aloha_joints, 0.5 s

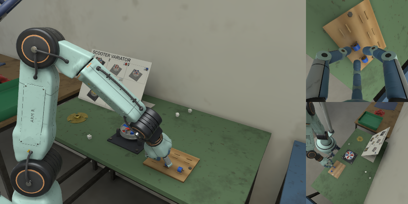R joints 59 -3 132 58 41 -37, 286 -274 906, 50 -3 -87, 38 -89 24, 29, tips 0 -23 147, 19 11 147, -19 11 146. Torso joints 125. Base. Camera -375 -585 1523, 78 43 -47, 49 -87 2
[1.030, -0.054, 2.297, 1.004, 0.723, -0.641, 0.20, 0.000, -0.023, 0.147, 0.019, 0.011, 0.147, -0.019, 0.011, 0.146, 0.125, 0.000, 0.000, 0.000]

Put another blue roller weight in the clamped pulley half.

[1.022, -0.029, 2.304, 1.054, 0.697, -0.703, 0.20, 0.000, -0.023, 0.147, 0.019, 0.012, 0.147, -0.019, 0.011, 0.146, 0.125, 0.000, 0.000, 0.000]
